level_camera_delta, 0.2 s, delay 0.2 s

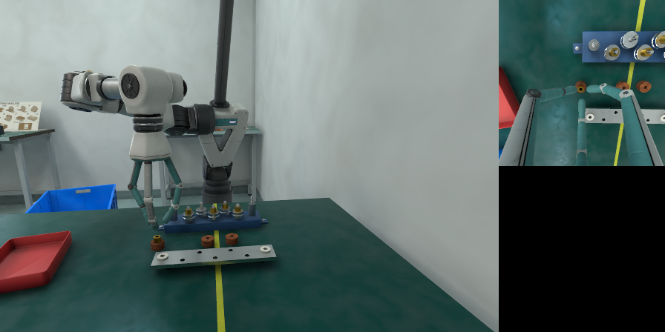R -207 264 562, 0 100 1, 93 0 -37, 24, tips 0 -18 199, 16 9 199, -16 9 199. Base. Camera 329, 0 24 97, 100 0 0

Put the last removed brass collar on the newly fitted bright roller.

R498502498499500500501t500500500i501500500m499500500 B500500500
